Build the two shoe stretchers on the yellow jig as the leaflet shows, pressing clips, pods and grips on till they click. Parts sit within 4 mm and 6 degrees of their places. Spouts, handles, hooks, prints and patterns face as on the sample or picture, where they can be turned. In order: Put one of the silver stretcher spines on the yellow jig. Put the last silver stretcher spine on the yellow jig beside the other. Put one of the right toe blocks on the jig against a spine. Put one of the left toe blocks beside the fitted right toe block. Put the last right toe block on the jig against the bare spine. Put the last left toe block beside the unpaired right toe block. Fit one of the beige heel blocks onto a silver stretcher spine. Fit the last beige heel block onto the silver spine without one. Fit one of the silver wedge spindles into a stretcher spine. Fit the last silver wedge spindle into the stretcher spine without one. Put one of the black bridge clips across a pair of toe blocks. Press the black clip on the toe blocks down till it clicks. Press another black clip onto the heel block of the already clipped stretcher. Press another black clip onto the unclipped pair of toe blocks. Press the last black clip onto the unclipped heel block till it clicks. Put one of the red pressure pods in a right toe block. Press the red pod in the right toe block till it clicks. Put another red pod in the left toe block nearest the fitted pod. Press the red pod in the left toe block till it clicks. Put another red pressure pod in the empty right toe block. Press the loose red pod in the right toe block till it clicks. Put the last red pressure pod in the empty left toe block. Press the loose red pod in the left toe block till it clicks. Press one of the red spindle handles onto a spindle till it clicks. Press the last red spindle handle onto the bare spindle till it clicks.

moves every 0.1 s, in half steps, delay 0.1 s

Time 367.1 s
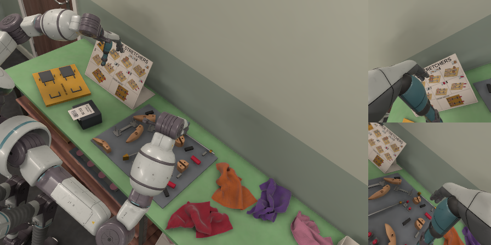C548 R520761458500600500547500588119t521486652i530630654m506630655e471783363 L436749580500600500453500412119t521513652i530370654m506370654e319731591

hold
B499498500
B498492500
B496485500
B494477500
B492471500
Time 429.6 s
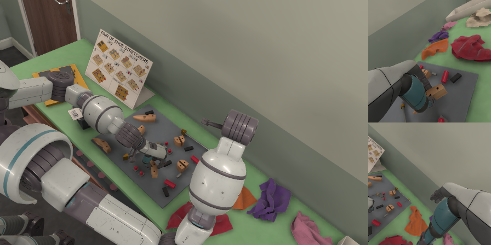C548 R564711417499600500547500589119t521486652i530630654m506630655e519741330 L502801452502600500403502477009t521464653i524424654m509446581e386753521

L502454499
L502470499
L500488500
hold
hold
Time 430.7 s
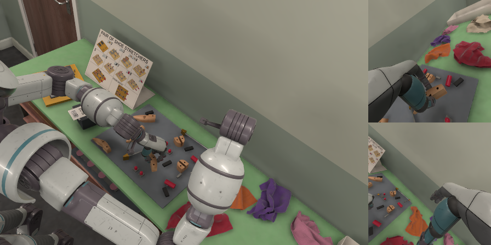C548 R562711418499600500547500589119t521486652i530630654m506630655e517741331 L500791453501600500403501477009t521464653i524424654m509445579e386748523

B501523500
B502526500
Lt504480495m500499499 B502530500
B502533500
B502535500
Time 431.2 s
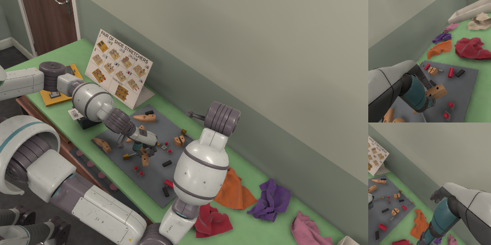C548 R551711425499600500547500589119t521486652i530630654m506630655e507741337 L489791460501600500403501477010t521464653i524424655m509444579e376748529

B502537500
B502539501
B502540501
B502541500
B502541500
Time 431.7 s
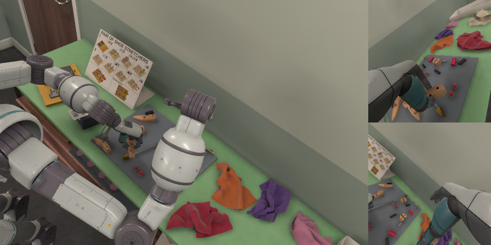C548 R534711435499600500546500589119t521486652i530630654m506630655e491741347 L472791470501600500403501477010t521464653i524424655m509444578e359748539

B503541500
B503540500
B502539500
B502537500
B502535501
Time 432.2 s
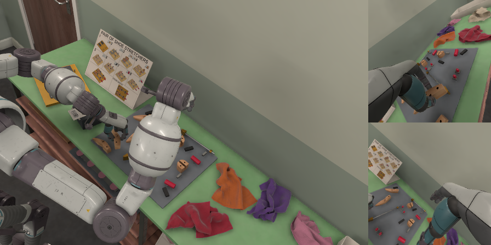C548 R517711446499600500546500589119t521486652i530630654m506630655e473741358 L454791481501600500403501477010t521464653i524424655m509444578e342748549

B502532500
Lt505480494 B501529500
B501526500
B501523500
B501519500
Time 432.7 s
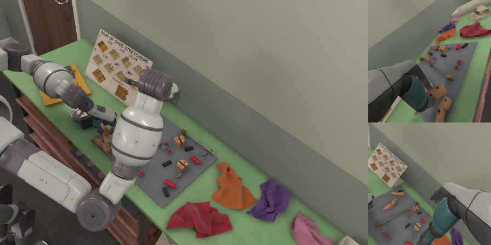C548 R503710454499600500546500589119t521486652i530630654m506630655e459741366 L441791488501600500403501477010t522464653i524424655m509444578e328748557

B501515500
B501510501
B501505500
hold
hold
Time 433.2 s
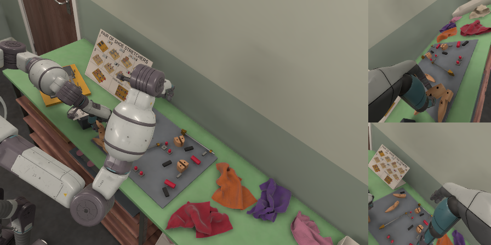C548 R498710457499600500546500589119t521486652i530630654m506630655e453741370 L436791492501600500403501477010t523464653i524424655m509444578e322748561

hold
hold
hold
hold
hold
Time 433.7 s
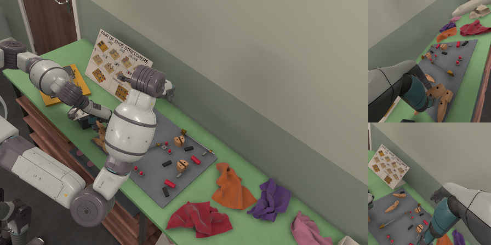C548 R499710456499600500546500589119t521486652i530630654m506630655e453741369 L436791491501600500403501477010t523464653i524424655m509444578e322748561

hold
L499488503
L494476510e499462517
L485474530500498500500e484442532
L472482551500496500500e463454540
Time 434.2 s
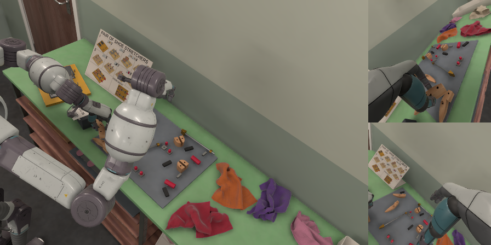C548 R499711456499600500546500589119t521486652i530630654m506630655e453741370 L436788492501600500403501477010t523464653i524424655m509444578e322745562

L460492575500494500500
L452496589500494500500
L448500601498494501500
L443502604498494501500
L442504606500494500500
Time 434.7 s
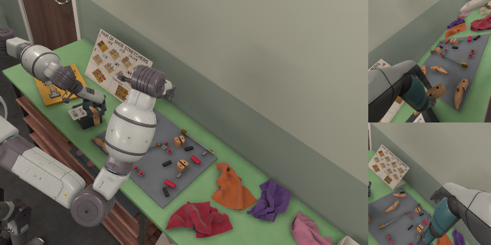C548 R499711457499600500546500589119t521486652i530630654m506630655e453741370 L425786513501600500404501472010t523464653i524424655m509444578e307738573

L444504605500494500500
L444506605500494500500e406500530
L444506605500492500500
L442506606501492502500
L443504608501492502500
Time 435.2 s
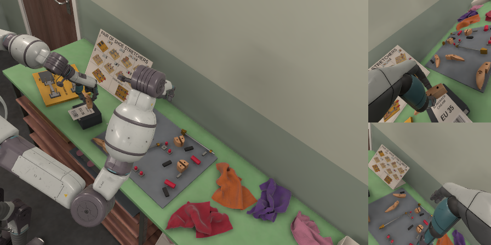C548 R499711456499600500546500589119t521486652i530630654m506630655e453741370 L412788537502600500405502468010t523464653i524424655m509444578e282738582

L444506605498494501500
L444508605498494501500
L442508606500492500500
L442508606502492499500
L444508605500494500500
